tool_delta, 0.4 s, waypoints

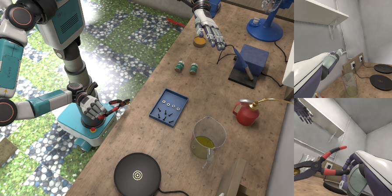R -151 819 485, 77 37 -52, 12 -89 -45, 0, tips 11 37 104, 20 58 102, 7 32 69, -8 29 64, -17 31 56. L 176 569 621, -28 76 -59, -43 44 78, 26, tips 55 -104 74, 26 -140 93, 4 -150 97, -18 -141 93, -40 -121 80. Camera 905, 1 82 58, 100 -1 0

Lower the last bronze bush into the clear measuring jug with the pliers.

R519558483489517515501t510517489i502487491m500501500r500500499l501500500 L500500500500500500501t501501501i500500500m500499499r500500500l500501500
